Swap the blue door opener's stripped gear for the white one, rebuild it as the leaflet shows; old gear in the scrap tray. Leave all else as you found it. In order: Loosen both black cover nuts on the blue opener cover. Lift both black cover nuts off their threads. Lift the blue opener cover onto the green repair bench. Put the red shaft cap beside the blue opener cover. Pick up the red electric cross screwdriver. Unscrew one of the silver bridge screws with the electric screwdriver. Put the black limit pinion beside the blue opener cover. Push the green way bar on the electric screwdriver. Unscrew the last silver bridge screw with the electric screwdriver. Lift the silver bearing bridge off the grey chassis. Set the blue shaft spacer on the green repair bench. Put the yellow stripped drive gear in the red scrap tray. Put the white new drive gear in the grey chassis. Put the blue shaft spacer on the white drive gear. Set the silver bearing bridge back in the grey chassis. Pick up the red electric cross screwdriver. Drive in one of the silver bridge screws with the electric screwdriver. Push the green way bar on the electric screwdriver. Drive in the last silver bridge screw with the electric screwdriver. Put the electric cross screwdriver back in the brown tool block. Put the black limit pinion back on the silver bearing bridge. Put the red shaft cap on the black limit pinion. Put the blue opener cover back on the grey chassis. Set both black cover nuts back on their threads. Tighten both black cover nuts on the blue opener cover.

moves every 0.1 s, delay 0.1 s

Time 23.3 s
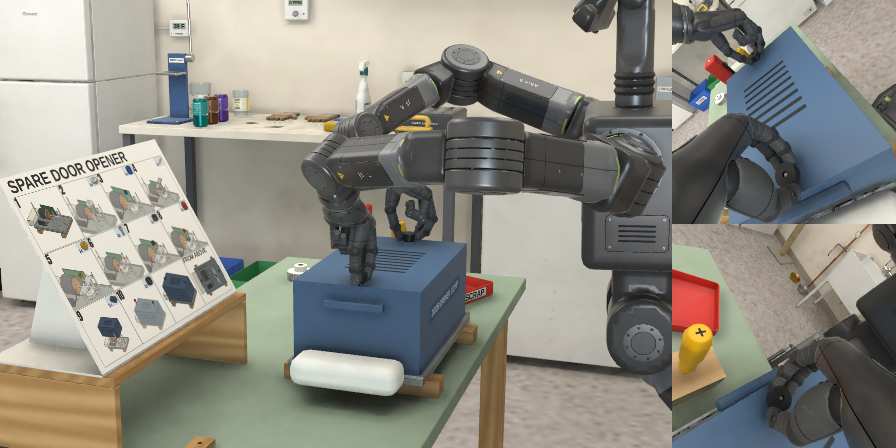C513 R533610705500600499595501532018t516530624i524564625m506563624r490541557l478541552e562538745 L509610634500600499482500402018t515469624i524436625m506435625r490459557l478459551e548549552

R502499502501453500500e501489491 L500498501500456501500t502474490i498513496
R501499502501453500500t501527490i498487496r500501499 L500499500501459500500
R501499502500454500500 L500499500500462500500t502474490e507498495
R501499502500454501500 L500499500500462500500e501510497
R501499502500454501500 L500499500499461500500e495514500
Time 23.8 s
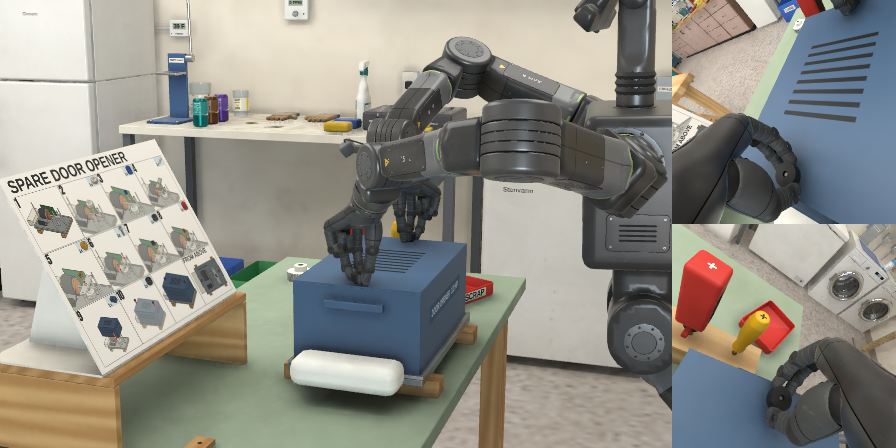C513 R533610705500600500543500590018t516530624i524564625m506563624r490542556l478542551e562534742 L509610635500600501552500415018t515469624i525437625m507435625r490457556l478458551e556544546

R501499502501453501500 L500499500500458500500e490513504
R501499502501452500500 L500499500499453500500
R501499502500450500500 L500499500499448500500
R500499502500447500500e519493529 L499499500499444500500
R500499502500444501500 L499499500499441500500
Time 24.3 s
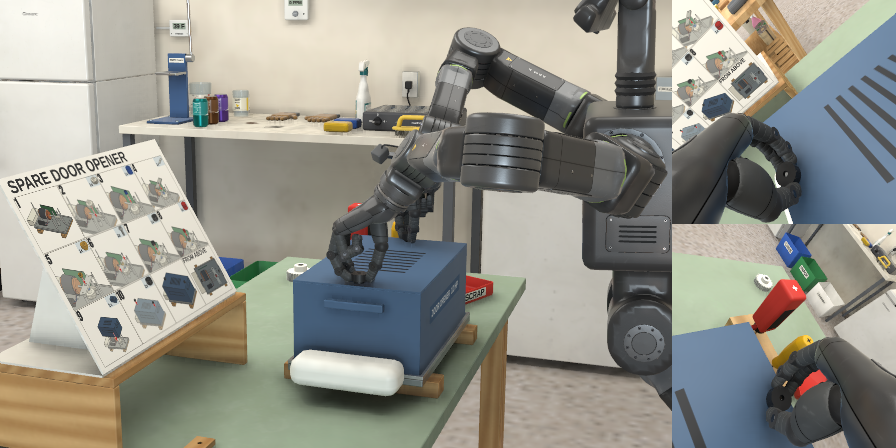C513 R534610705500600500459500591018t516530624i524564625m506563624r490542556l478542551e569530751 L509610635500600501598500479018t516469624i525436625m507435625r490457556l478458551e546546555

R500499501500442501500e530497542 L500499499499438500500e465482556
R500499501499449500500t500518494i498492497m500494498r500501500 L500499499499445500500t501483494i498508497m499509496
R500499501500468500500t500504499i500498500m500498500r500501500 L500499499499466500500t500496499i499502499m500502499
R500499500500487501500t500499500i500501500m500501500r500499500 L500499498499486499500t500501500i500499500m500499500
Rt499499500i500501500m500502500r500499500 L501499498t500501500i500498500m500498500
